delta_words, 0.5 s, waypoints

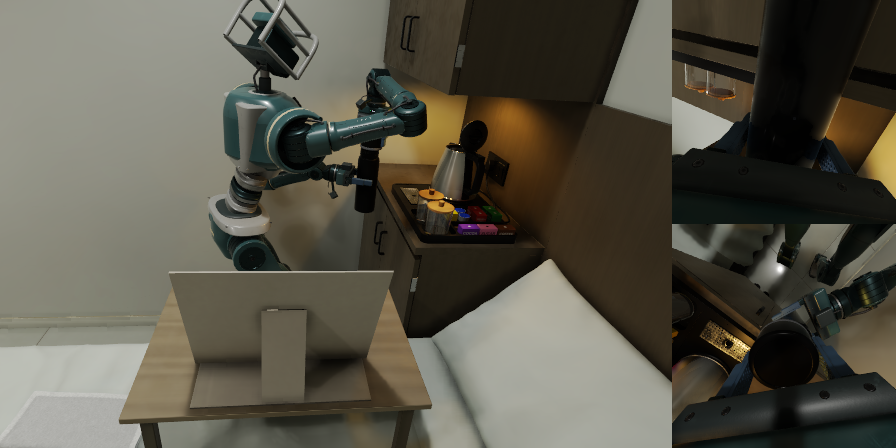R 153 383 1425, -1 100 0, -87 -1 49, 76. L 167 532 1446, 97 0 -24, 24 -1 97, 77. Base. Camera 1494, 3 45 89, 100 -7 0

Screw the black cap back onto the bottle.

R away 24 tipaway 0 close 10 L up 2 away 1 tipaway 0 close 9 B500500500
